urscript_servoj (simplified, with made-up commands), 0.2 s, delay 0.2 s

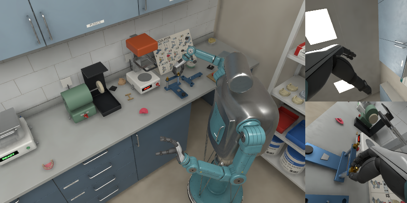R joints -46 53 67 92 91 -72 -41, 251 -637 1018, -1 0 -100, 99 13 -1, 17, tips 14 30 124, 24 61 125, 7 63 125. L joints 4 7 -2 119 3 21 -2, 498 217 1237, 97 -6 22, 23 9 -97, 96, tips 15 12 123, 21 -106 124, 4 -106 125. Torso joints 386. Base. Camera 565 912 2232, -4 -72 -70, -100 9 -3
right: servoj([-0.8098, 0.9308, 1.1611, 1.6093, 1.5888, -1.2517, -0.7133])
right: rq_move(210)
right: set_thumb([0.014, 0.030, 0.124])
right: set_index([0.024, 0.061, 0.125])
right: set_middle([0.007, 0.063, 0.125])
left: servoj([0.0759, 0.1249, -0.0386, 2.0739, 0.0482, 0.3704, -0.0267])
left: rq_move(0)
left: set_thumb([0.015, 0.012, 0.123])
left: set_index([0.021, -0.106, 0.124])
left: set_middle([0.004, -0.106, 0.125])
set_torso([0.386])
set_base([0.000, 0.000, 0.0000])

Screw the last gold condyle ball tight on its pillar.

right: servoj([-0.7758, 0.8076, 1.1114, 1.9739, 0.9197, -1.2510, 0.3977])
right: rq_move(250)
right: set_thumb([0.016, 0.040, 0.121])
right: set_index([0.023, 0.058, 0.124])
right: set_middle([0.007, 0.059, 0.123])
set_base([0.000, 0.000, -0.0001])
